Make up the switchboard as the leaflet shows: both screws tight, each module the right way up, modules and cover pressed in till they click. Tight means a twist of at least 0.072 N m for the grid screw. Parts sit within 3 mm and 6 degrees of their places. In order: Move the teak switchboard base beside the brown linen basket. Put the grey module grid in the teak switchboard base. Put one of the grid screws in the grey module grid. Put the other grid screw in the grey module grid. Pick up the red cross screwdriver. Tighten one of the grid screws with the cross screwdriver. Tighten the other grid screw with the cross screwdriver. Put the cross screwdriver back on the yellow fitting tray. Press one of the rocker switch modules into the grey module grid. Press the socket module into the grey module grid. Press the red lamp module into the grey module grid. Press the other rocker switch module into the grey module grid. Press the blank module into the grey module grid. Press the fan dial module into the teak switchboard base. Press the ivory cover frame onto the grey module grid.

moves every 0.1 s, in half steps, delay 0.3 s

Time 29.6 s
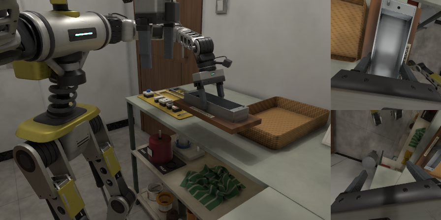C521 R495521389500600500537500593110e447477336 L541574457518595473417500445072e506512536

hold
hold
hold
hold
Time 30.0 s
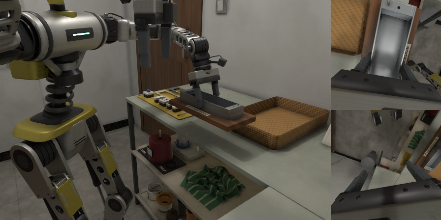C521 R495521391500600500535500594110e447478338 L539574459518595474418500443072e500512539

hold
hold
L499508497
L501528496
L505548498500502500500
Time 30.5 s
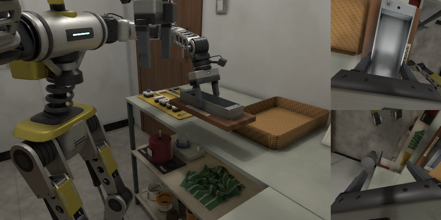C521 R495521391500600500535500594110e447478338 L539574459518595474418500443072e500512539

L509558504
L512558509
L513552511
L513540510
